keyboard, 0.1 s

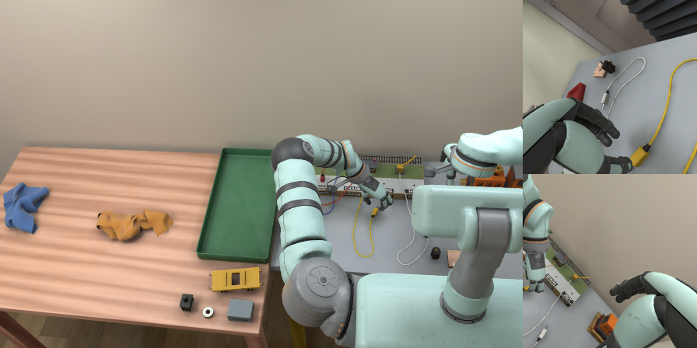R 317 909 718, 0 100 0, 11 0 99, 81, tips 13 -10 103, 18 89 104, 3 90 105. L 194 1183 847, 8 99 14, -87 0 50, 24, tips 13 -21 105, 18 -58 106, 4 -58 105. Camera 1236, -8 77 64, 99 11 0

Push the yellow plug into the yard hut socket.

L> f10 x3 thumb 0 1 1 index 0 -1 1
